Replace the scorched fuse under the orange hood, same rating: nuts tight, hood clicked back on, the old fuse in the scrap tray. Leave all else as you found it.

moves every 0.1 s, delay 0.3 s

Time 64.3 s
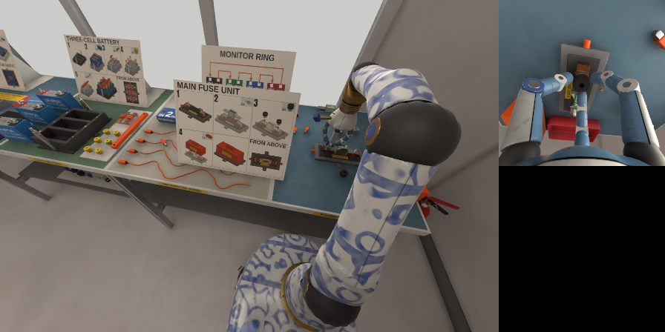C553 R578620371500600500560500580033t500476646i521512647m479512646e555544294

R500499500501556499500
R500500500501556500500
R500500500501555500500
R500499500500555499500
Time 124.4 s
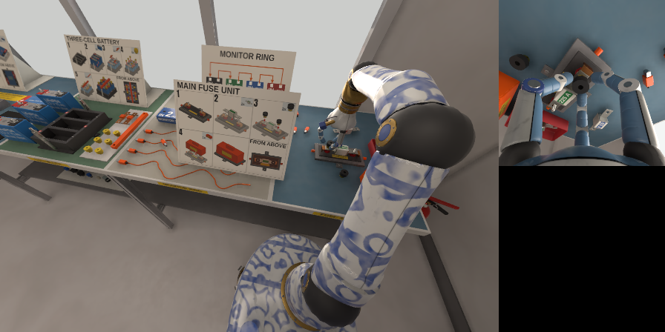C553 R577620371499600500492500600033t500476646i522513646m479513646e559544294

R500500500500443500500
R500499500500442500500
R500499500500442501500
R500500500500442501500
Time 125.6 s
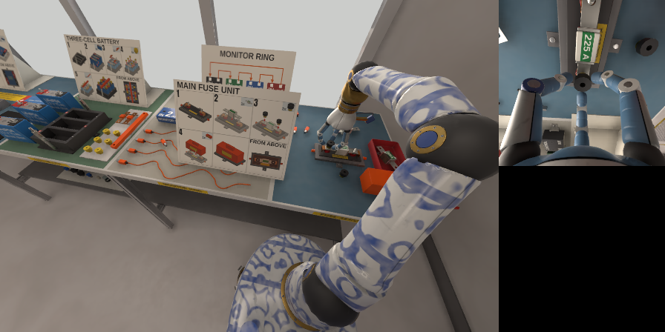C553 R577620371500600500444500417033t500476646i522513646m479513646e570547291

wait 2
Rt500504500i497498500m504498500
hold
Rt500504500i497498500m504497500
Rt500504500i501500500m504497500
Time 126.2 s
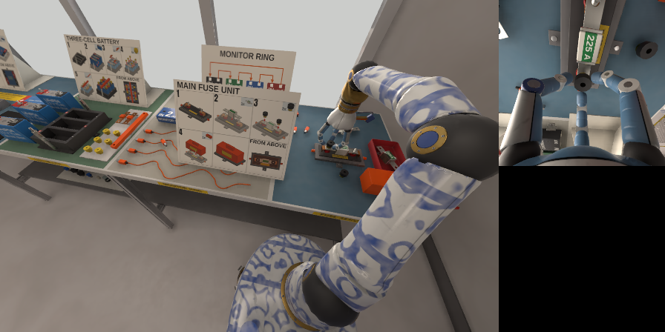C553 R577620371500600500445500416033t500476646i522513646m479513646e571547291

Rt500499500m504497500
Rt500499500m504498500
Rm505498500
Rt500501500i499500500m501500500
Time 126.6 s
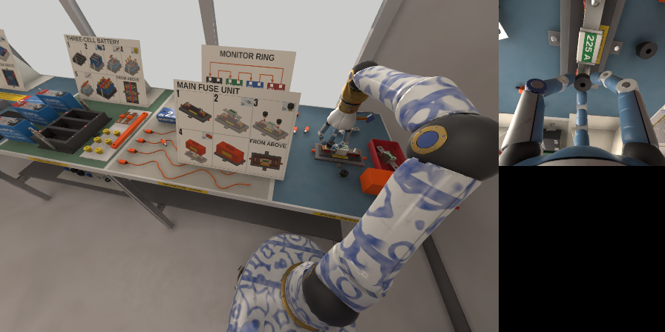C553 R577620371500600500445500416027t500479647i520512647m483510647e570547291

Rt500504498i495497498m505498497
Rt500506498i493496497m506497496
R500500500500513500500
R500499500500537500500t500505498i493496497m507496496
R500499500500554500500t500506498i491496497m508495496
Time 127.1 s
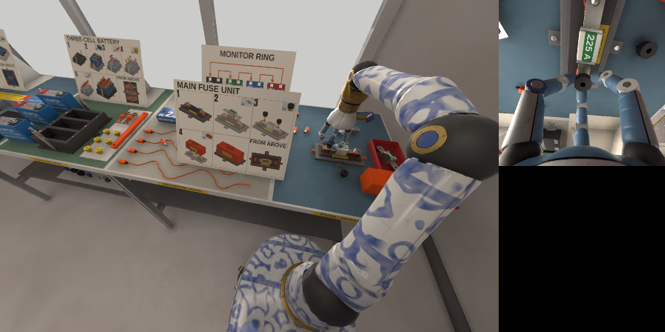C553 R577620371500600500445500416024t500480646i521512646m486508646e571547291

R500499499500558500500t500508497i490496496m509494495
R500499499500559500500t500509496i489495495m510494494
R500500499500559499500t500510496i489495495m512494494
R499499498500559499500t500511495i489494495m513494493
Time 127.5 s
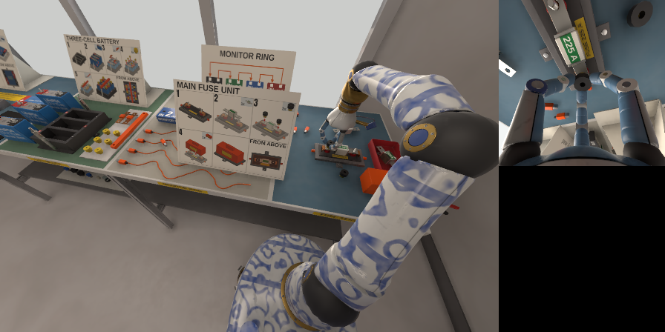C553 R577620372500600500408500461023t500480646i520511646m487507646e568546292

R498499498500559500500
R498499499500558500500m514495493
R498499499500558500500
R497499499500559500500
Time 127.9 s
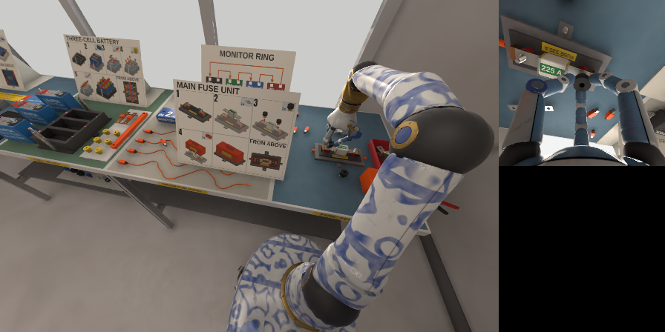C553 R578620372500600500412500548022t500480646i518511645m485506646e563545292

R497499499500559500500
R497499500501558500500
R496499500501559500500i492493495m515496493
R496499501500559500500
